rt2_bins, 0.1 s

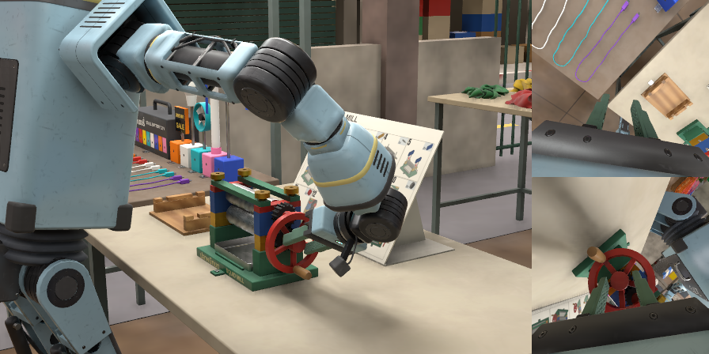R 222 -451 96, -3 90 -43, -85 21 49, 42. L 400 361 319, 0 0 -100, 26 -96 0, 38. Base. Camera -761 -1410 544, 67 71 -23, 73 -69 -2

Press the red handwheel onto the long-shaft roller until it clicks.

0 127 123 129 128 128 128 158 128 128 128 128 128 128 167 128 128 128
